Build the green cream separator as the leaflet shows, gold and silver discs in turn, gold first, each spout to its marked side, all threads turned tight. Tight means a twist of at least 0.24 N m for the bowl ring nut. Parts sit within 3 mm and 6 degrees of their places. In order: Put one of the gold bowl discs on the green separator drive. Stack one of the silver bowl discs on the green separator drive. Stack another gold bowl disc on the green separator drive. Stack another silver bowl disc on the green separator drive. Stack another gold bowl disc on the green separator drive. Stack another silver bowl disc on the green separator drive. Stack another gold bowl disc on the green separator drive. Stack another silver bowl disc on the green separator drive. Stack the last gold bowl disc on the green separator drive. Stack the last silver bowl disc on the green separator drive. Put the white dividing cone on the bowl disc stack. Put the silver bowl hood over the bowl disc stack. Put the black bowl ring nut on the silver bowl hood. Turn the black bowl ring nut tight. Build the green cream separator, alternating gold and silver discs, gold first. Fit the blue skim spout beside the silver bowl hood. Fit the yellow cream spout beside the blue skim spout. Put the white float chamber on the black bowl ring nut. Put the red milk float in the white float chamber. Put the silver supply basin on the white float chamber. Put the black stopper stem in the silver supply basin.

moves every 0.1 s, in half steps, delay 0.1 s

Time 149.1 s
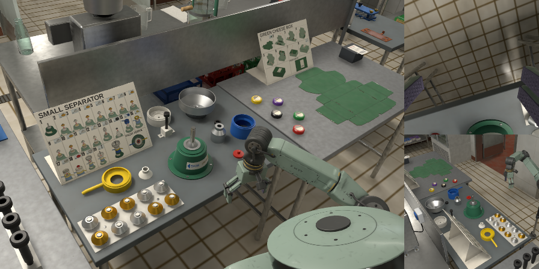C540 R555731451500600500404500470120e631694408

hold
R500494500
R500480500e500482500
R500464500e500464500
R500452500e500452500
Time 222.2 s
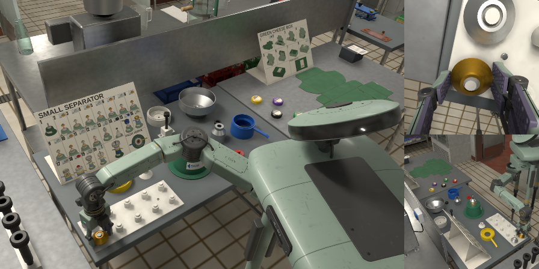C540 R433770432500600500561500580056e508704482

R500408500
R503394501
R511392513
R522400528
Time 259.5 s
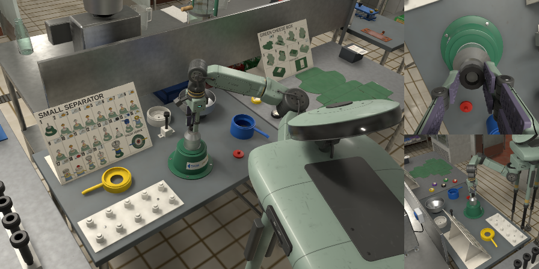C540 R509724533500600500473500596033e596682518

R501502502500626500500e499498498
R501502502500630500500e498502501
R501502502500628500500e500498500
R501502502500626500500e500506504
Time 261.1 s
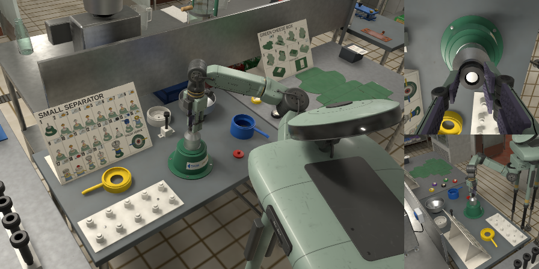C540 R509724533500600500566500425033e596682518

hold
hold
R500500500500492500500
R500500500500452500500
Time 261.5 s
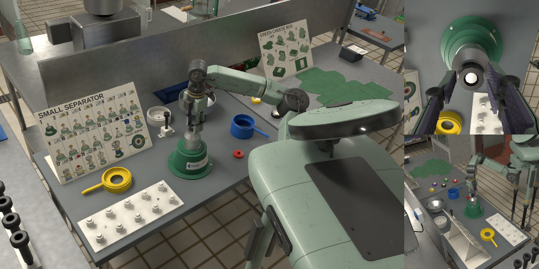C540 R509724533500600500567500425043e597682518

R500500500500406500500
R500500500500380500500
R498500501500378500500
R500500500500376500500e489540517
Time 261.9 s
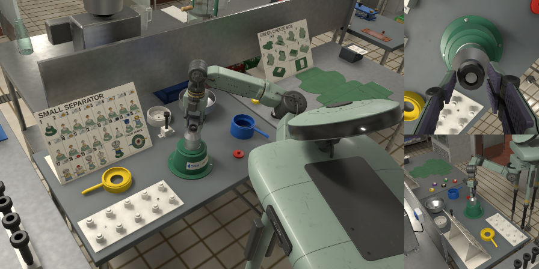C540 R509724533500600500598500480043e596686521

R500500500500376500500e494516507
R500500500500376500500
R500498500500378500500e499496498
R500500500500376500500e500498500
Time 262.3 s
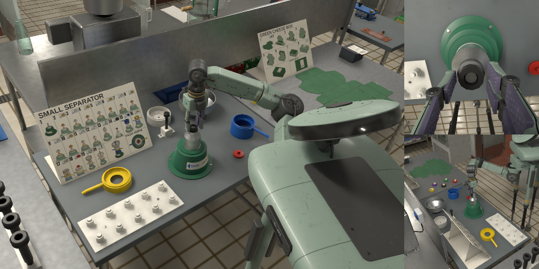C540 R509724533500600500578500562043e595691523

R501500502500376500500e500500500
R500500500500374500500e500500500
R500500500500374500500e500500500
R500500500500376500500e501492497
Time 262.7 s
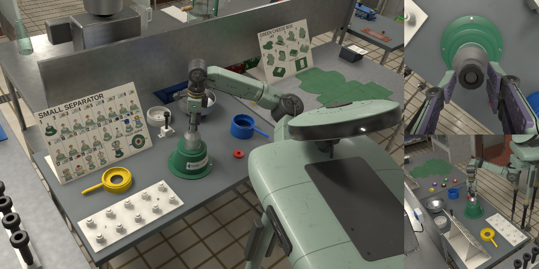C540 R509724533500600500503500600043e594691523

R500500500500376500500
R500500500500378500500e501496497
R500500500500374500500
R500500500500374500500e503494497
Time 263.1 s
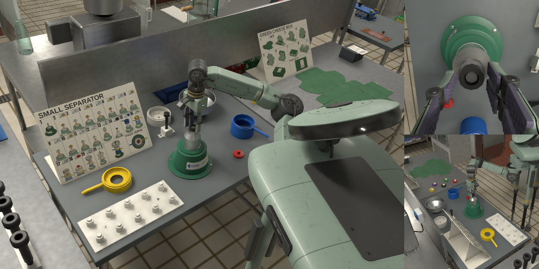C540 R509724533500600500426500567043e594691523

R499500498500374500500e500500500
R500500500500376500500e502496499
R500498500500378500500e500500500
R501500502500376500500e499506503
